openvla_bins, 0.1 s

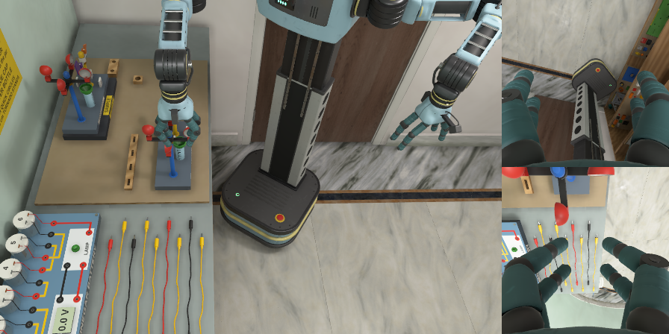R -185 -77 1076, -5 66 75, 100 -2 9, 37, tips 18 -27 131, 19 27 131, -19 27 131, -19 -26 131. L 459 -83 1146, -9 60 79, -94 21 -26, 112, tips 19 66 131, 19 -66 131, -19 -66 131, -19 66 131. Base. Camera 1139, 8 -61 -79

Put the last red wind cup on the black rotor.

141 128 122 128 128 128 85 128 128 128 128 128 128 128 128 128 128 128 128 128 128 128 128 128 128 255 128 128 128 128 128 128 128 128 128 128 128 128 128 128 128
